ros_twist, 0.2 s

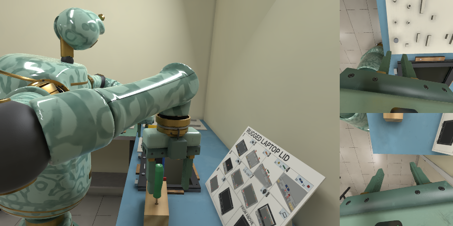R 360 -362 236, 1 0 -100, 99 13 1, 66. L 375 415 88, 0 0 -100, 93 -38 0, 26. Base. Camera 258 -793 488, 21 96 -21, 98 -20 7

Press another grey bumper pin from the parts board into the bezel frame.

right_twist: {linear: {x: 0.000, y: 0.000, z: 0.000}, angular: {x: 0.00, y: 0.00, z: 0.00}}
right_gripper: {position: 0.066}
left_twist: {linear: {x: 0.004, y: 0.091, z: -0.088}, angular: {x: 0.00, y: 0.00, z: 0.00}}
left_gripper: {position: 0.026}
cmd_vel: {linear: {x: 0.000, y: 0.000}, angular: {z: 0.00}}
